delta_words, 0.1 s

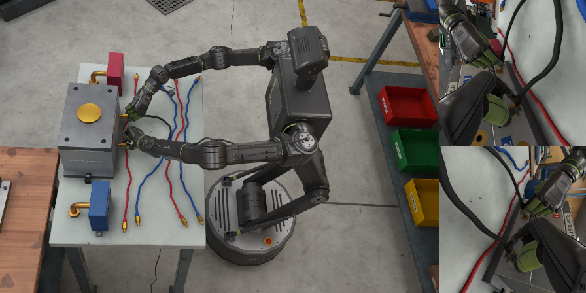R -164 1565 1153, -70 72 -2, 3 0 -100, 3, tips 14 35 123, 19 61 125, 7 46 62, -10 43 55, -22 42 50. L -162 1567 1008, -69 73 -2, 2 0 -100, 3, tips 16 -34 124, 16 -59 125, 6 -45 62, -10 -43 55, -22 -42 51. Base. Camera 1620, 12 83 55, 99 -14 0

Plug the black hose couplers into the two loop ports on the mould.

R right 1 tipaway 0 close 3t502516494i500486495m500500500r500500500l500500500 L right 1 tipaway 0 close 3t500484494i502515495m500499499r500500500l500500500
